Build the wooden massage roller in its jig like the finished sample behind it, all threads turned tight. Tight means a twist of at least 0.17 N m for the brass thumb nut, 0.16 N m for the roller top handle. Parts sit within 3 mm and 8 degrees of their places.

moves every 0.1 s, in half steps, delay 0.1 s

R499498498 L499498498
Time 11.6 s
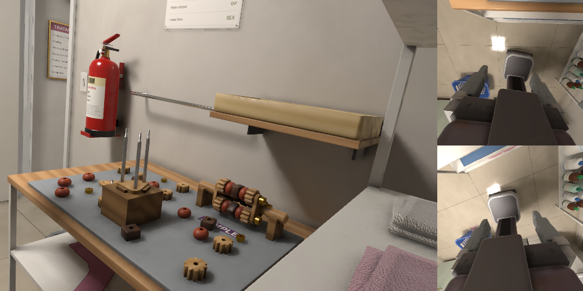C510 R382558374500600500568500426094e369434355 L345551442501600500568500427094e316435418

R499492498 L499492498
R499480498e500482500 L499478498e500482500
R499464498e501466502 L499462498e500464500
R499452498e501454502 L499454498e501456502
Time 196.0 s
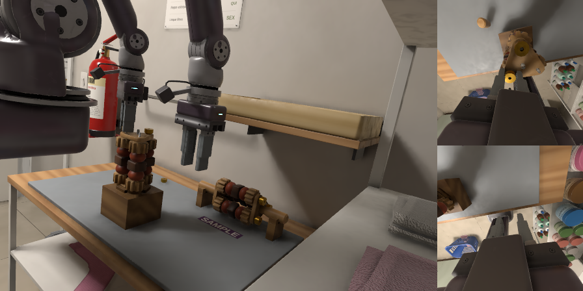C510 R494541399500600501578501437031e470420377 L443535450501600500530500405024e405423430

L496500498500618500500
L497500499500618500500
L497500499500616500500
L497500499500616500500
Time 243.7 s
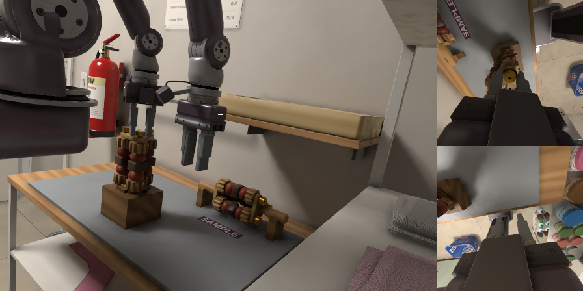C510 R494541399500600501578501437031e470420377 L455535440502600500423501436031e412425426

L497498499500378500500
L497498499500380500500
L497498499500380500500
L499498498500378500500
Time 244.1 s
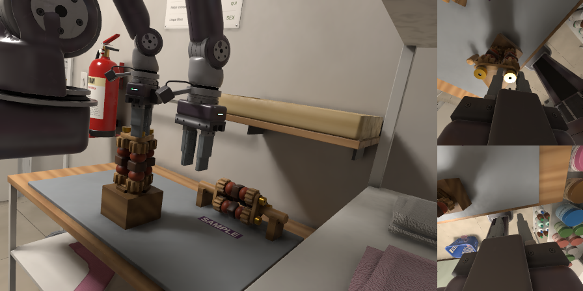C510 R494541399500600501578501437031e470420377 L455535440501600501500501400031e412425425

L498500497500378500500
L496500498500378500500
L497498499500380500500
L497498499500378500500
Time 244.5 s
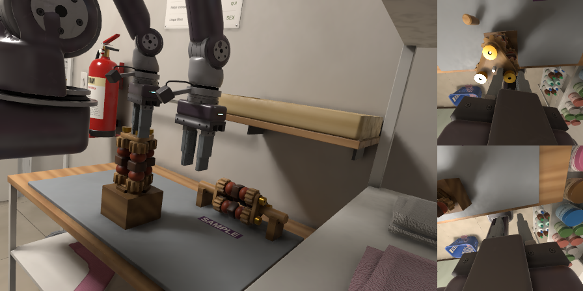C510 R494541399500600501578501437031e470420377 L455535440501600501576500435031e412425425

L497498499499378498500
L497498499499378498500
L497498499500378500500
L497498499500380500500
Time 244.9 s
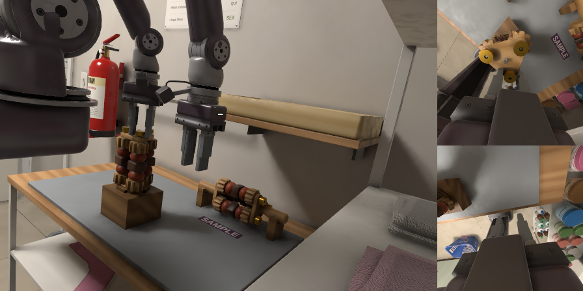C510 R494541399500600501578501437031e470420377 L455535440501600500598499518031e412425426

L499498498500380500500
L499498498500386500500
L497498499500426500500
L497498499502470499500
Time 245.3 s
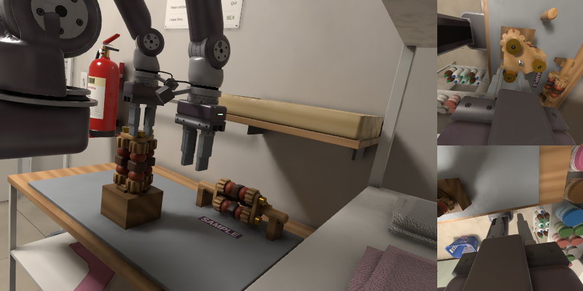C510 R494541399500600501578501437031e470420377 L455535440500600500561500579031e412425426

hold
hold
L496500498500508500489
L497500499500516500500
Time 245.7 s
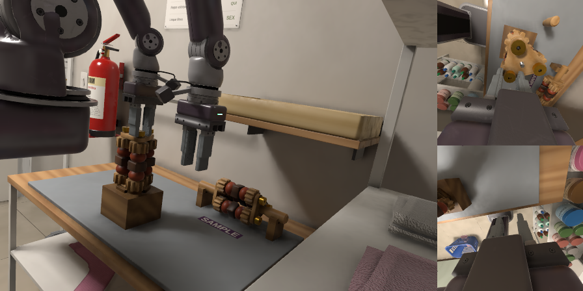C510 R494541399500600501578501437031e470420377 L455535440501600500560499580023e412425426

L497498499500536500500
L497498499500558500500
L497498499500588500496
L497500499500610500500
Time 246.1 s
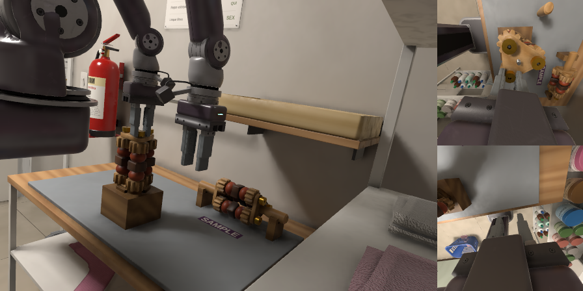C510 R494541399500600501578501437031e470420377 L455535440501600500587499549023e412425425

L497500499500618500500
L497500499500620500500
L497500499500622500500
L497500499500622500500
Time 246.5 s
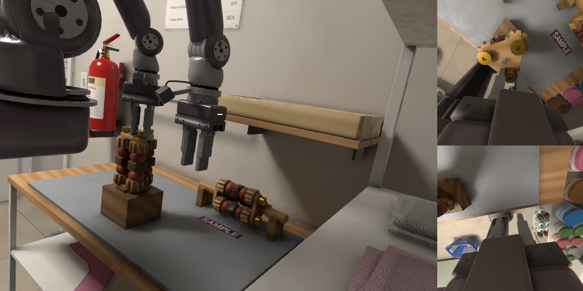C510 R494541399500600501578501437031e470420377 L455535440501600500594499466023e412425425

L497500499500622500500
L497500499500622500500
L497500499500622500500
L497500499500620500500
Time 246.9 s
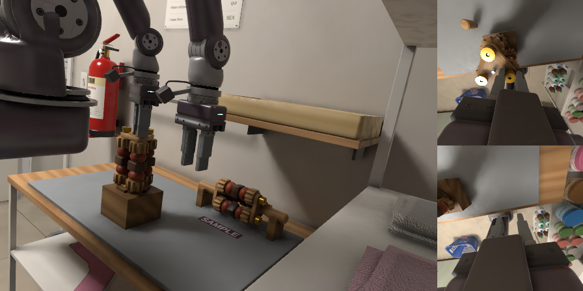C510 R494541399500600501578501437031e470420377 L455535440501600500534500406023e412425426

L497500499500622500500
L497500499500622500500
L497500499500622500500
L497500499500620500500
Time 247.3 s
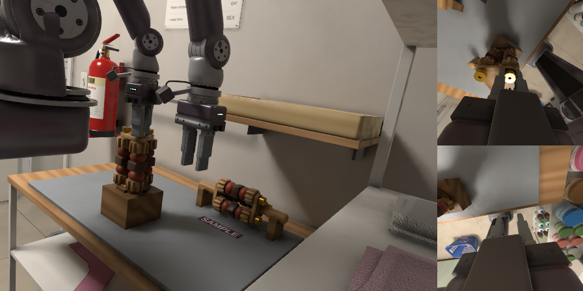C510 R494541399500600501578501437031e470420377 L455535440501600500450500414023e412425426

L497500499500622500500
L497500499500622500500
L497500499502622499500
L497500499502622499500
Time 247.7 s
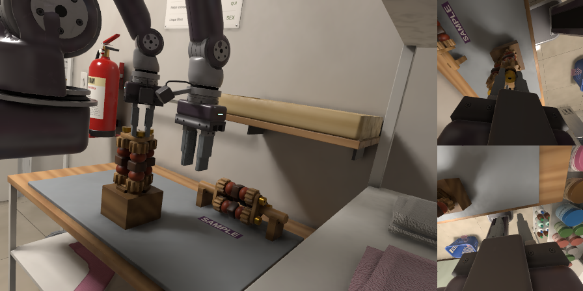C510 R494541399500600501578501437031e470420377 L455535440501600500402501483023e412425426

L497500499500622500500
L497500499500622500500
L497500499500622500500
L497500499500614500500
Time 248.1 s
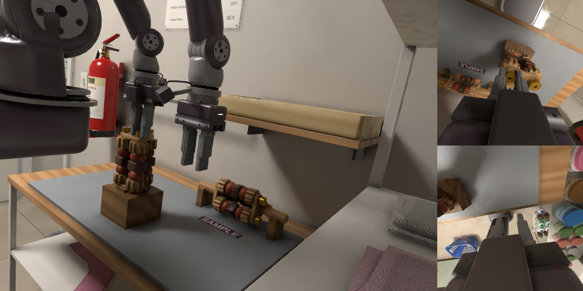C510 R494541399500600501578501437031e470420377 L455535440501600500424500564023e412425426

L497500499500574500500
hold
L497500499499506498500
hold
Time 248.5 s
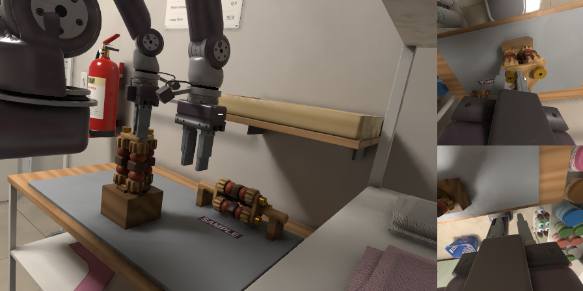C510 R494541399500600501578501437031e470420377 L455535440501600500449500586023e412425426

L497500499500500500500
hold
hold
L497500499500494500510
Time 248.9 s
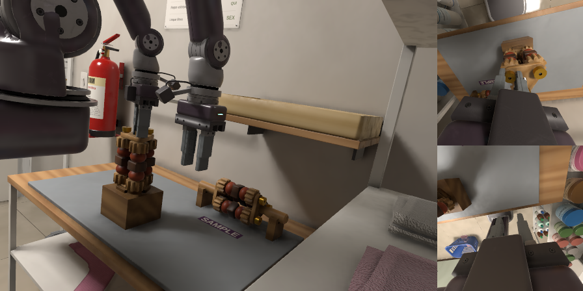C510 R494541399500600501578501437031e470420377 L455535440501600500449501586023e412425426

L497500499500484500508
L497498499500464500500
L497498499500442500500
L499498498502412499500
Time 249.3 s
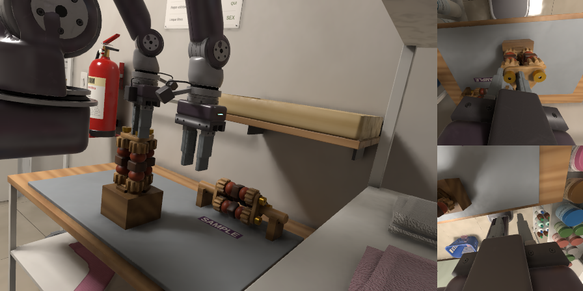C510 R494541399500600501578501437031e470420377 L455535440501600500429501571031e412425426

L499498498502390499500
L497498499500380500500
L497498499500378500500
L497498499500378500500
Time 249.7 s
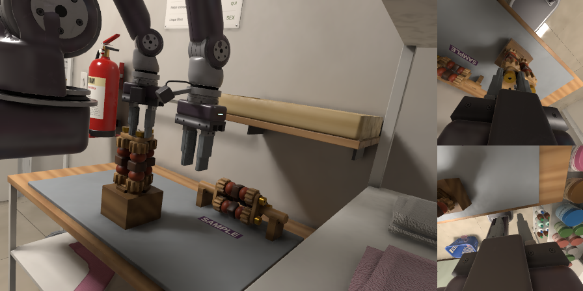C510 R494541399500600501578501437031e470420377 L455535440501600500400501496031e412425426

L496498498500378500500
L496498498500378500500
L497498499500380500500
L497498499500378500500
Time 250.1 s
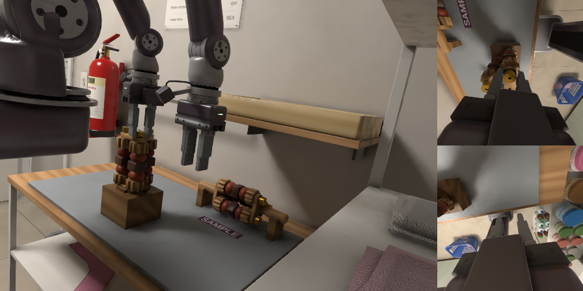C510 R494541399500600501578501437031e470420377 L455535440501600500439501421031e412425426

L497500499500378500500
L497500499500378500500
L497498499500378500500
L497498499500378500500
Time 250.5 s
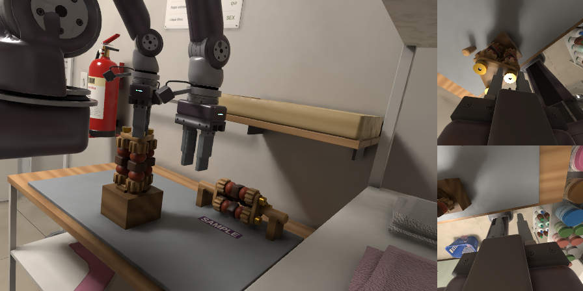C510 R494541399500600501578501437031e470420377 L455535440501600500522500402031e412425426

L498498497500378500500
L498498497500378500500
L497498499500378500500
L497498499500378500500
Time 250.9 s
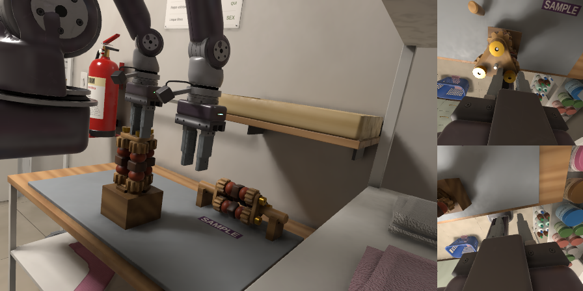C510 R494541399500600501578501437031e470420377 L455535440500600500589500455031e412425426

L497498499502378499500
L497498499502378499500
L497498499500380500500
L497500499500378500500
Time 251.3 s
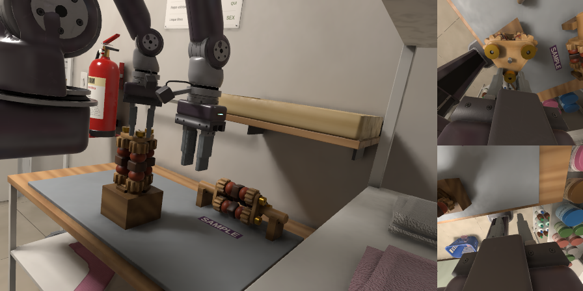C510 R494541399500600501578501437031e470420377 L455535440500600500592500539031e412425426

L499500498500386500500
L499498498502428499500
L497498499502472499500
hold
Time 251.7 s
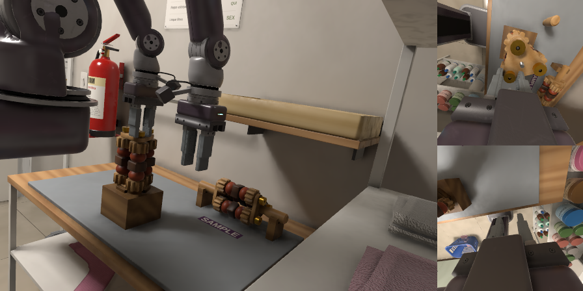C510 R494541399500600501578501437031e470420377 L455535440500600500558499581031e413425426

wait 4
L497498499
hold
hold
L497498499499506498485
L497498499499514498500
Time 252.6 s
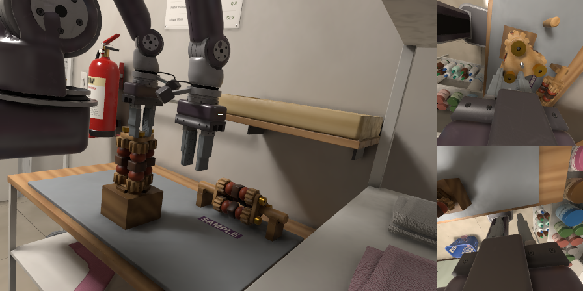C510 R494541399500600501578501437031e470420377 L455535440501600500559499580031e412425426

L497498499500534500500
L497498499500558500500
L497498499500584500500
L497498499500600500500
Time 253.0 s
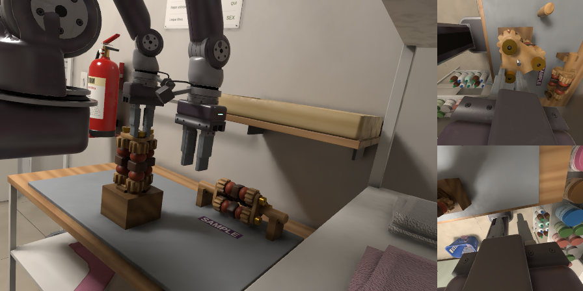C510 R494541399500600501578501437031e470420377 L455535440501600500585499552024e412425426

L497498499500610500490
L496498498500612500500
L496498498500612500500
L497498499500612500500
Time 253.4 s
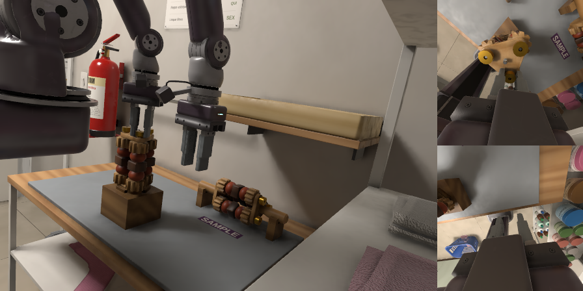C510 R494541399500600501578501437031e470420377 L455535440501600500597499475024e412425426

L497498499500612500500
L496498498500612500500
L494500499500612500500
L496500501500612500500
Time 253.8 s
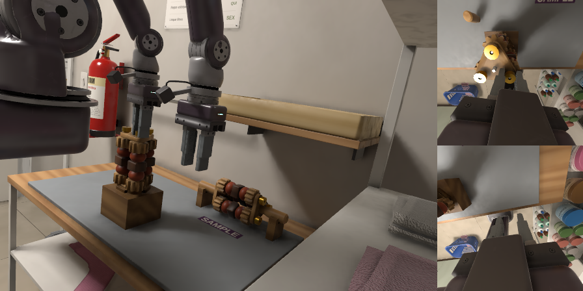C510 R494541399500600501578501437031e470420377 L455535440501600500549500413024e412425426

L496500501500612500500
L496500501500612500500
L496500501500612500500
L496500501500612500500
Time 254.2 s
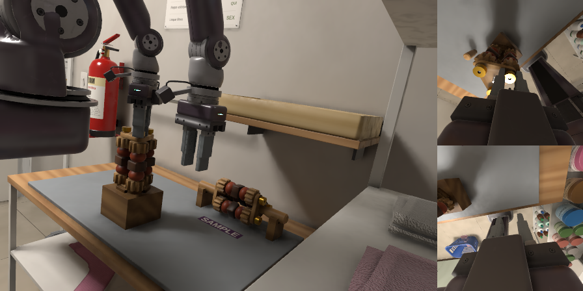C510 R494541399500600501578501437031e470420377 L455535440501600500472500404024e412425426

L494500499500612500500
L496500501500612500500
L496500501500612500500
L497500499502612499500
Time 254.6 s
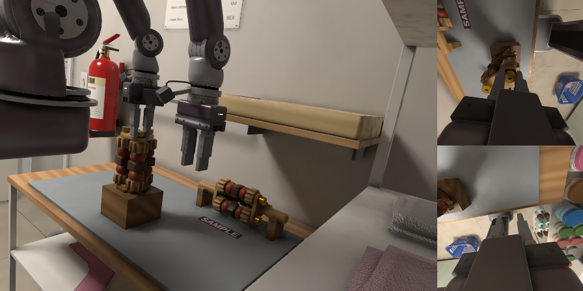C510 R494541399500600501578501437031e470421377 L455536440501600499411501454023e412425426

L497498499502612499500
L497498499500606500500
L498498497500570500500
hold
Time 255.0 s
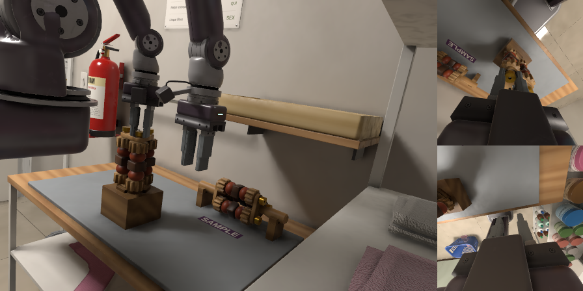C510 R494541399500600501578501437031e470420377 L455536440501600500402501519024e412425426

hold
L497498499500502500500
L497498499500506500500
L499498498500528500500
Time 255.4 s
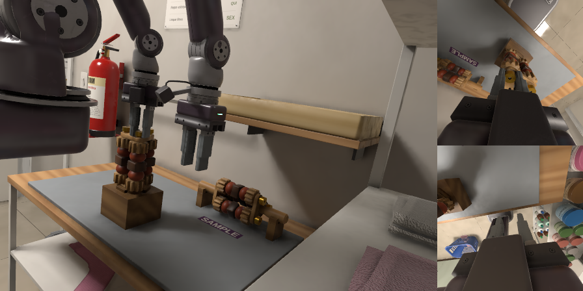C510 R494541399500600501578501437031e470420377 L455536440501600500403501522023e412425426

L499498498500546500500
L497498499499538498500
hold
hold
